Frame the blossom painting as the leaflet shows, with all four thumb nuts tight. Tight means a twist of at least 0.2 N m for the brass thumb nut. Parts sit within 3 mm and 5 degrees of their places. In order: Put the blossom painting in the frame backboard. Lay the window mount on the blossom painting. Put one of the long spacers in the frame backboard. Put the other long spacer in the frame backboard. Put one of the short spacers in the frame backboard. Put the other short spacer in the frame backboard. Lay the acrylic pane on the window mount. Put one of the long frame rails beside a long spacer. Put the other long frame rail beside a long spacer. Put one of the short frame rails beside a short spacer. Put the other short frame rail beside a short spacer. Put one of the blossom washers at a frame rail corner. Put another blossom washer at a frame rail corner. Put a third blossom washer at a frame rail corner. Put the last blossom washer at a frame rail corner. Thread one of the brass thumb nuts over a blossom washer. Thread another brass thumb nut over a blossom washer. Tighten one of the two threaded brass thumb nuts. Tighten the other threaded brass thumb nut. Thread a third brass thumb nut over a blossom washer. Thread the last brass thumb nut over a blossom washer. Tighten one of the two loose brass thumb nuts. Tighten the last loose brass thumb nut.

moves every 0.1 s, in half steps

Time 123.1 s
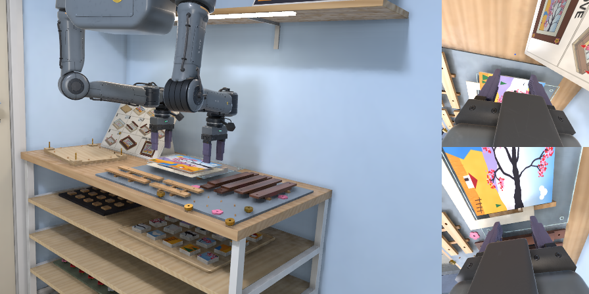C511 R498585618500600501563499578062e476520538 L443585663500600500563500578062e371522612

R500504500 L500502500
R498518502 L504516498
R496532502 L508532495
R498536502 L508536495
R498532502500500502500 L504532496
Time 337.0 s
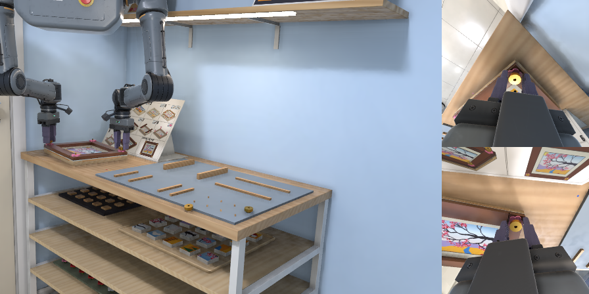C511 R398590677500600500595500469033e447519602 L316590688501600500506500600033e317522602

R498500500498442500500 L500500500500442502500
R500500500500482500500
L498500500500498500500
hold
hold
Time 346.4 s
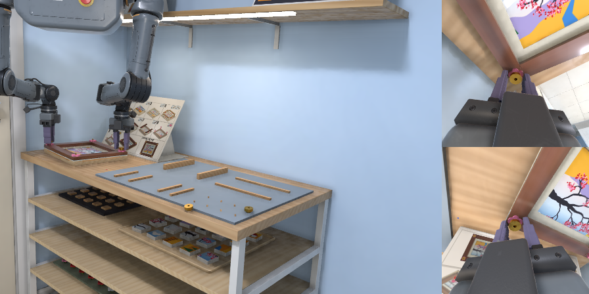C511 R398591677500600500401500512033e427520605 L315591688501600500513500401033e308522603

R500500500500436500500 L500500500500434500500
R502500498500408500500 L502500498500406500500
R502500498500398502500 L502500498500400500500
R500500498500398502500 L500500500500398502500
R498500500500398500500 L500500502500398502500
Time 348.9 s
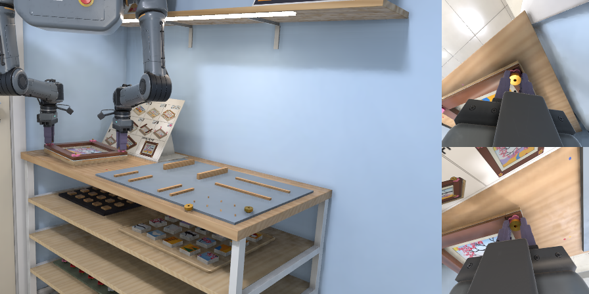C511 R398591676500600500559500420023e445519601 L315591688500600500489500599024e318522604

hold
R500500500500522500500 L500500502500524500500
R500500502500560500500 L500500502500568500500
R500500502500588500500 L500500502500598500500
R500500500500596500500 L500500500500606500500
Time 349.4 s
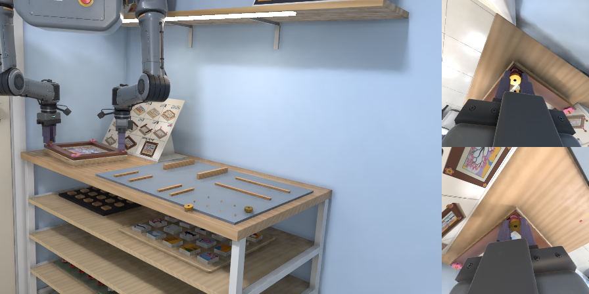C511 R398591676500600500515500401023e444519602 L315591688500600500542500591023e316522602

R500500500500596500500e490502503 L500500500500606500500
R500500500500596500500 L500500500500606500500
R500500500500596500500 L500500500500606500500
R500500500500596500500 L500500500500608500500
R500500500500596500500 L498500498500608500500
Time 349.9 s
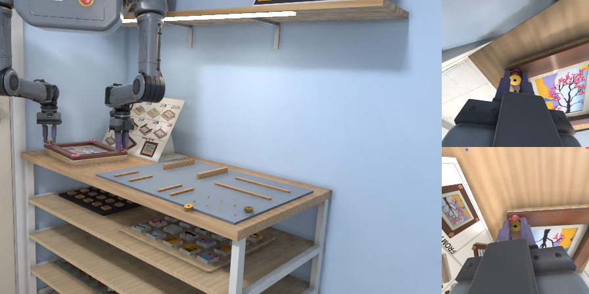C511 R398591676500600500437500422023e439520603 L316591688500600500597500522023e313522599

R500500500500596500500e474502504 L498500498500606500500
R500500500500574500500 L498500498500608500500
R498500500500536500500 L498500498500608500500
L496500498500584500500
L496500500500542500500
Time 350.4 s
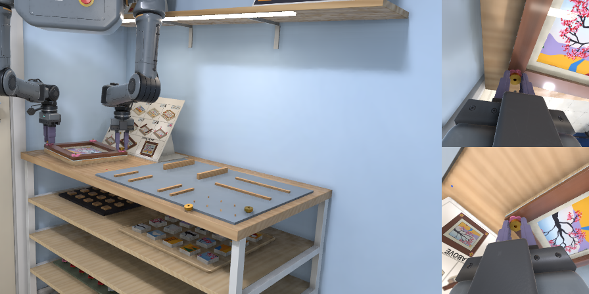C511 R398591676500600500407500463024e435520604 L316591688500600500574500433024e310522599

hold
hold
hold
hold
R498500500500540500500 L498500502500540500500
R498500500500572500500 L498500502500572500500
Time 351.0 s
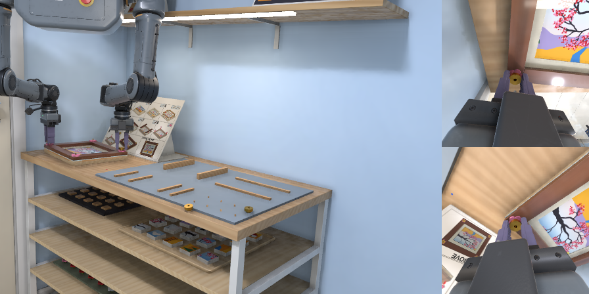C511 R398591676500600500402500481025e433520604 L316591688501600500558499419026e310522600

R498500500500554500500 L498500500500554500500
hold
hold
R498500500500502500512 L498500502502502500512
hold
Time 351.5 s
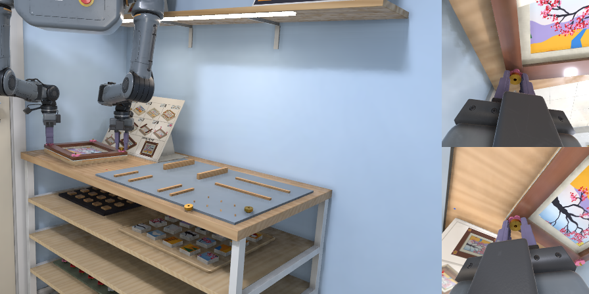C511 R398591677501600500400501497025e430520604 L316591688501600500544500410025e309522601

hold
hold
hold
hold
R502500500500498500500 L500498498
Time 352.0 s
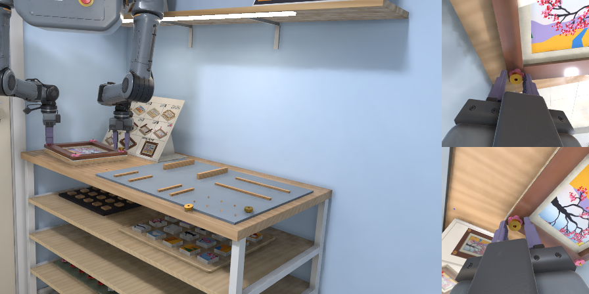C511 R398591677501600500400501497037e430520604 L316591688501600500544500410037e309522601

R502498500500488500500 L500490498
R500496500500474500500 L500480500
R500492500500458500500 L500472500
R502488500500444500500 L500470500
R500484500500434500500 L502476500
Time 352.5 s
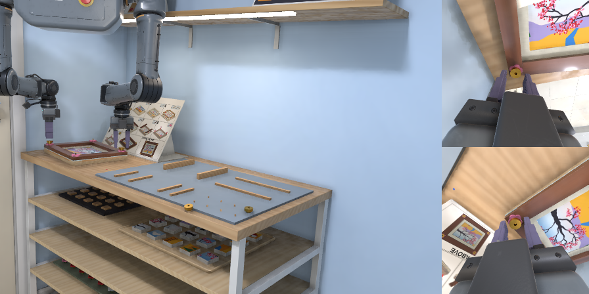C511 R398589676501600500406501467037e436520606 L315585688501600501544500410037e312522600

R500484500500428500500 L500484500
R500484502498430502500 L500492500
R500486500498438502500
R500490500500448500500
R500492498500458500500
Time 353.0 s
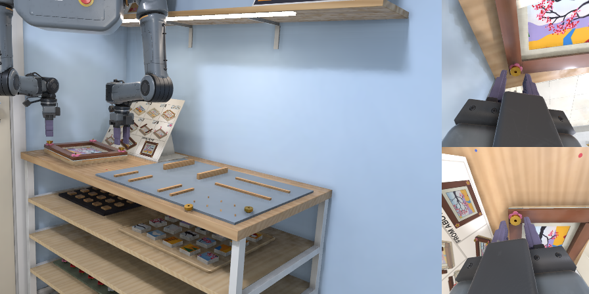C511 R398585676501600500445500416037e445520607 L316583688501600500544500410037e314522600

R500488500500474502500
R500488500500490500500
R500492500500498500500
hold
hold
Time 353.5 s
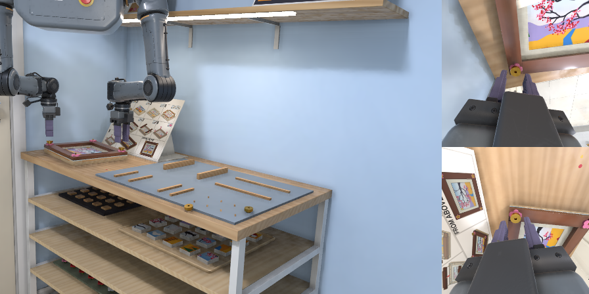C511 R398583676500600500452500412037e448520607 L315583688501600500544500410037e314522600

hold
B499500500
B497497498
B492493495
B485488491
B478483488
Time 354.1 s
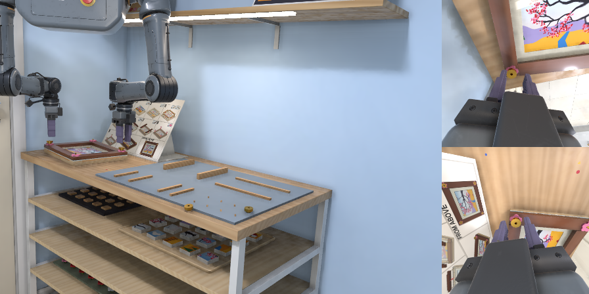C511 R401583675500600500451500413037e451520603 L318583687501600501543500410037e317522598

B473479485
B468475482
B463471479
B458467476
B454464474
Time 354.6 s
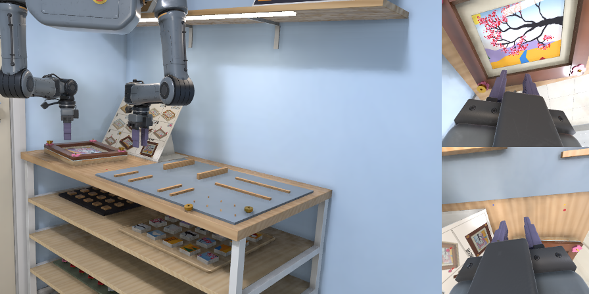C511 R422583657500600500446500416037e468520581 L340583675501600500537500407037e334522586

B451462472
B449461471
B446459470
B445458469
B444457469
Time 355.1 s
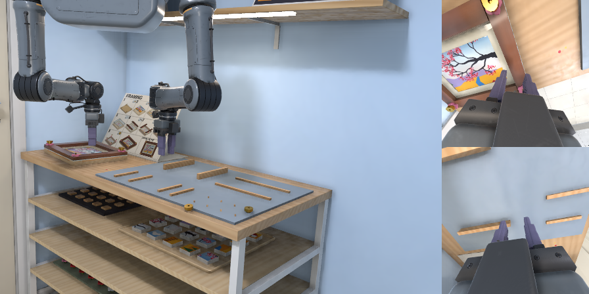C511 R453583627500600500437500423037e491520545 L374583654501600500526500404037e358522565

B445458469
B446459469
B447460470
B449461471
B452463473
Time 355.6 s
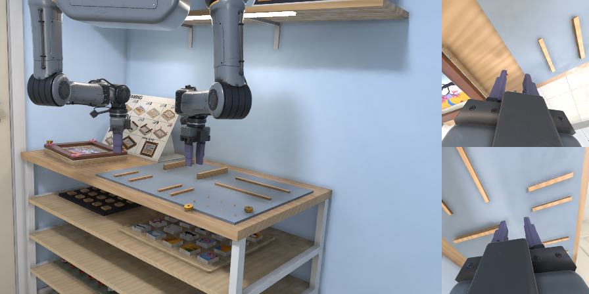C511 R483583590500600500428500431037e510520506 L407583626501600500515500401037e380522541

B456466475
B461469478
B466473480
B471477483
B476481486
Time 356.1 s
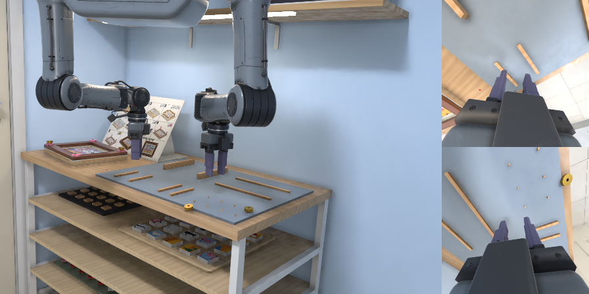C511 R503583559500600500422500438037e521520476 L431583602501600500505500400037e395522522

B481485490
B487490493
B494495496
hold
hold
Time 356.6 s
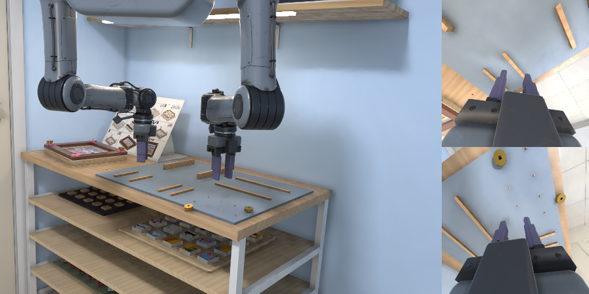C511 R507583551500600500420500440037e523520468 L437583596501600500503500400037e398522516

hold
hold
hold
hold
R504500496500488500500 L511500485500490498500
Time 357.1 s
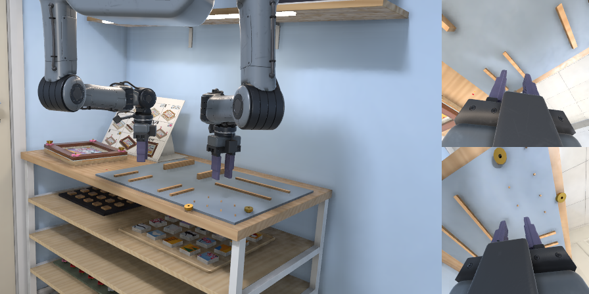C511 R507583551500600500420500440037e523520468 L437583596501600500503500400037e398522516

R509500491500472500500 L522500465500478496500
R513500481500456498500 L538500442500462496500
R518500475500442498500 L549498427500450494500
R522500473498430498500 L556498418501444492500
R524500472498426498500 L558498414499440492500
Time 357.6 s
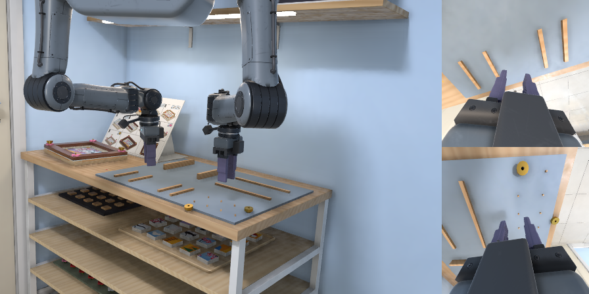C511 R511583546501600499456500410037e524517461 L447583580505600502540499408037e393521506

R522500473500426500500 L560498414499440490500
R522500473500426500500 L562498414501440490500
R522500473500426498500 L560498412501438492500
R524500476500426498500 L560498416501438490500
R524500474500426498500 L562498414499440490500
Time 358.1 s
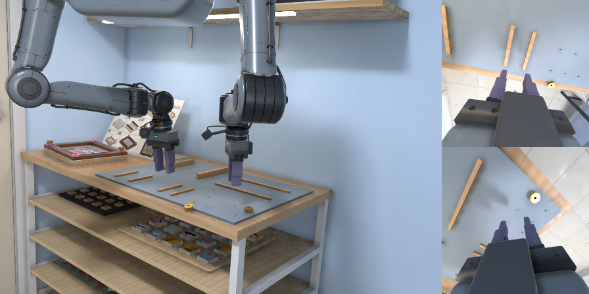C511 R517583539503600501525500403037e522513450 L464582556511599507584494446037e379519508

R522500471502426498500 L560498412499440490500
R522500473502426498500 L560498410499440490500
R522500475500426498500 L556498412499440492500
R522500475500424500500 L549504423499444492500
R520500475502426500500 L542514439499454492500
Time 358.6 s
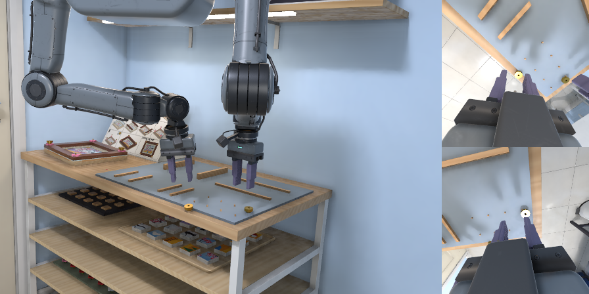C511 R524583532502600504583500444037e514509441 L480582533514598514599486500037e385521526

R513504479502430500500 L523532459498474496500
R513508483502436498500 L511546479500492500500
R511520487500458498500 L505542492
R511532487500480500500e518500497 L502528498
R509532493e518502499 L500514500
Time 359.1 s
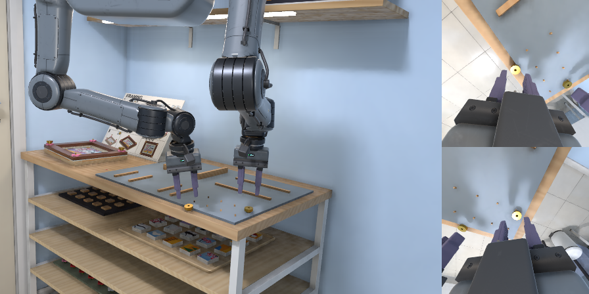C511 R527586527501600505599500488037e511507439 L483591527513598516598485512037e391522520

R504524496500500500500e516502501
R500512500e508500501
hold
hold
hold
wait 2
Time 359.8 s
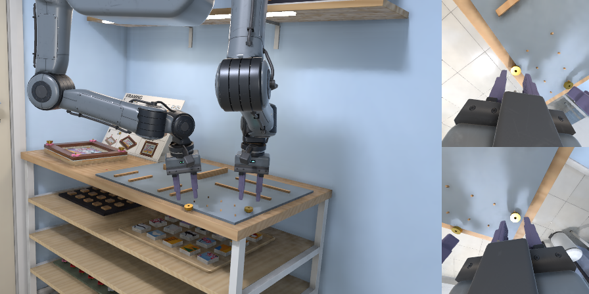C511 R527590526500600506599500489037e514507439 L483592527513598516598485511037e390522519

R498500502
hold
hold
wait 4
R502514500 L502514502
R502526502500498498500 L504528506
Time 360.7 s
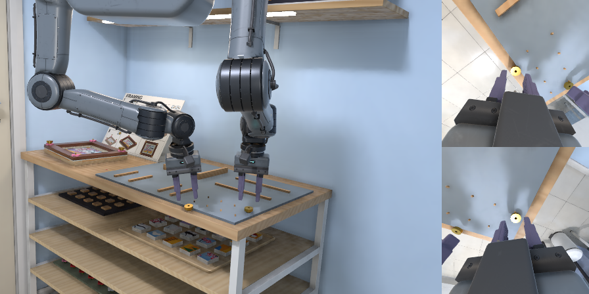C511 R527591527500600506599500489037e514508440 L483593527513598516598485511037e391522518

R502530502 L506530506
R502528500 L506526506
R500522500 L504522504
R500516500 L500516502
L502508500
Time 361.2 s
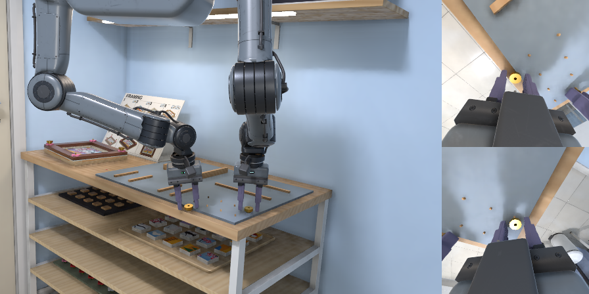C511 R528598527501600506599499490037e520508441 L484600529513598516598485511037e393522514

R500502502
L500500500
hold
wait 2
R500500500500500500463 L500500500500500500463
hold
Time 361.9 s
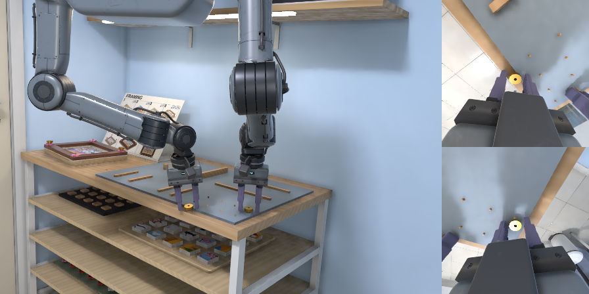C511 R528599527501600506599499490037e520509441 L484600529514598516598485511037e393522514

hold
hold
hold
hold
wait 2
R500486500 L500484500
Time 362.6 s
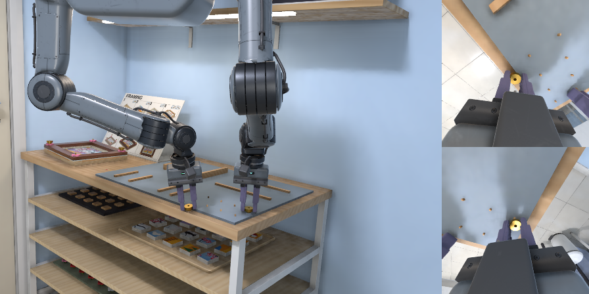C511 R528599527501600506599499490023e520509441 L484600529514598516598485511023e393522514

R500470500 L500466500
R500454500 L500448502
R500444500 L500438502
R500446500 L500438500
R500454500 L500448500
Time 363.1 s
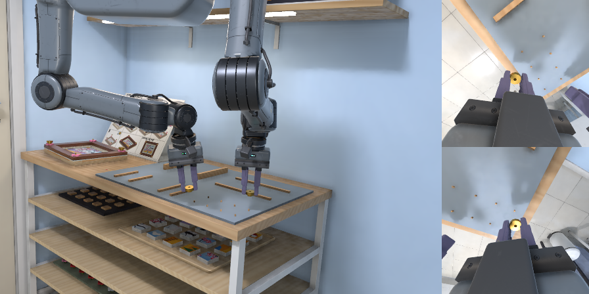C511 R528585527501600506599499490023e512507439 L484585529514598516598484511023e391521523

R500468500 L500464500
R500480500 L500476500
R500490500
hold
hold
hold
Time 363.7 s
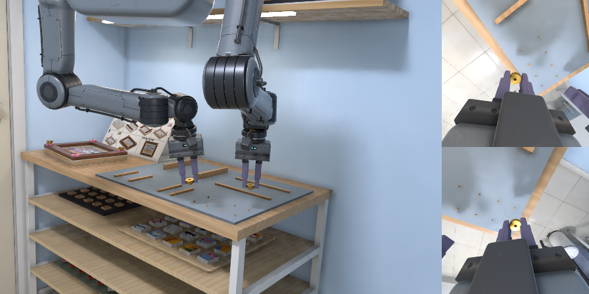C511 R528581527501600506599499490023e508507439 L484581529513598516598485511023e392521529

hold
B501504498
B503511495
B506518492
B508525489
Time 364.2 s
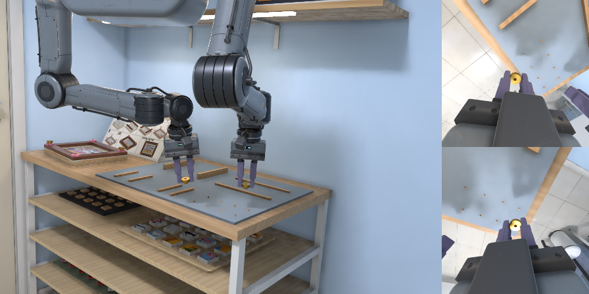C511 R523581529501600506599499488023e503507440 L480581531514598515598485509023e389521532

B510533485
L498498500 B512539482
B515545480
B517550478
B518554475
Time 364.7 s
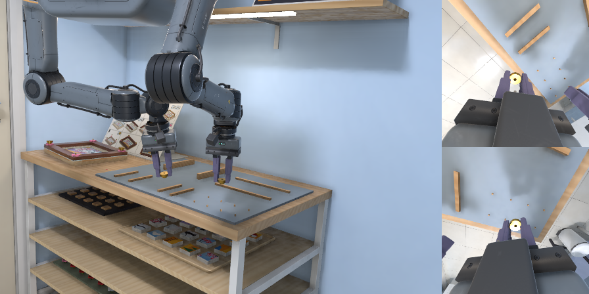C511 R505581538502600506598499481023e480507450 L462581543515598514599485502023e372521550

B519558473
B520562472
B521564471
B521566470
B522567469
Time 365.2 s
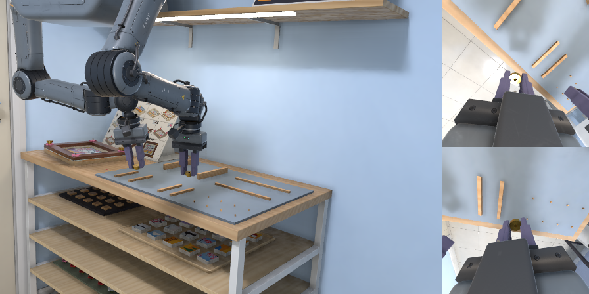C511 R479581553502600505595499470023e445507468 L437581563516598513598485491023e349521579

B522566469
B522565470
B521564471
B520562471
B519559473
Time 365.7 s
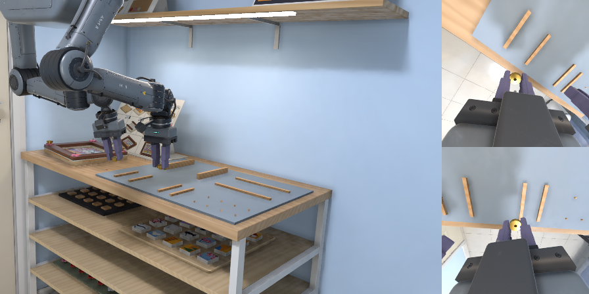C511 R455581571503600505591499459023e411507491 L414581586518598511597485480023e329521612

B518554475
B516549477
B514544480
B512538483
B510532486
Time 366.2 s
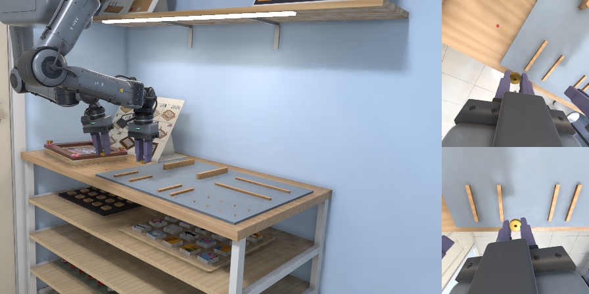C511 R440581584503600505588499452023e389507510 L401581602518598509595485473023e316521638

B508525488
B505518492
B503510495
hold
hold
